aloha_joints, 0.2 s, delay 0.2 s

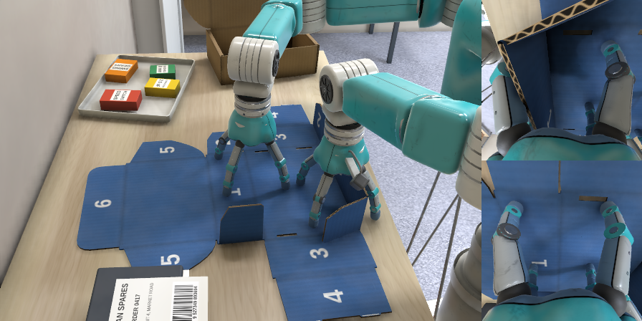R joints 82 38 -65 85 84 -93 -70, 517 -128 12, 0 0 -100, -67 75 0, 126, tips 0 -72 123, 72 0 123, 0 72 123, -73 0 123. L joints 104 24 -88 93 -77 75 126, 396 -21 15, -4 -1 -100, 78 63 -4, 126, tips 0 73 122, 70 0 123, 0 -71 123, -70 0 123. Torso joints 308. Base. Camera 698 552 573, -18 -77 -61, -97 23 0
[1.821, 0.414, -1.540, 1.619, -1.351, 1.307, 2.205, 1.00, 0.000, 0.073, 0.122, 0.070, 0.000, 0.123, 0.000, -0.071, 0.123, -0.070, 0.000, 0.123, 1.434, 0.668, -1.138, 1.480, 1.467, -1.628, -1.219, 1.00, 0.000, -0.072, 0.123, 0.072, 0.000, 0.123, 0.000, 0.072, 0.123, -0.073, 0.000, 0.123, 0.308, 0.000, 0.000, 0.000]

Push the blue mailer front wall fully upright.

[1.783, 0.401, -1.544, 1.569, -1.324, 1.310, 2.138, 0.92, 0.000, 0.068, 0.124, 0.070, 0.000, 0.123, 0.000, -0.071, 0.124, -0.072, 0.000, 0.123, 1.417, 0.685, -1.134, 1.510, 1.462, -1.610, -1.207, 1.00, 0.000, -0.070, 0.124, 0.071, 0.000, 0.124, 0.000, 0.074, 0.122, -0.071, 0.000, 0.123, 0.306, 0.000, 0.000, 0.000]
